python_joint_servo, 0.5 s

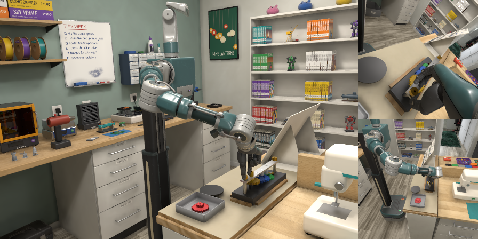R joints 77 50 -97 69 127 -71 -96, 544 -229 123, 0 0 -100, -23 97 0, 32, tips 15 23 124, 24 70 125, 6 71 125, -10 40 66, -22 39 60. Torso joints 837. Base. Camera 990 -1192 550, -59 78 -20, 80 60 -5
arm.servo_j([1.349, 0.867, -1.697, 1.213, 2.221, -1.232, -1.669])
arm.gripper.move(0.032)
arm.move_thumb(0.015, 0.023, 0.124)
arm.move_index(0.024, 0.070, 0.125)
arm.move_middle(0.006, 0.071, 0.125)
arm.move_ring(-0.010, 0.040, 0.066)
arm.move_little(-0.022, 0.039, 0.060)
torso.move(0.837)
base.move(0.000, 0.000, 0.000)

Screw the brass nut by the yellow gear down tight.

arm.servo_j([1.395, 0.562, -1.776, 0.914, 2.018, -1.767, -2.513])
arm.gripper.move(0.033)
arm.move_thumb(0.015, 0.022, 0.124)
arm.move_middle(0.006, 0.070, 0.125)
arm.move_little(-0.021, 0.039, 0.059)
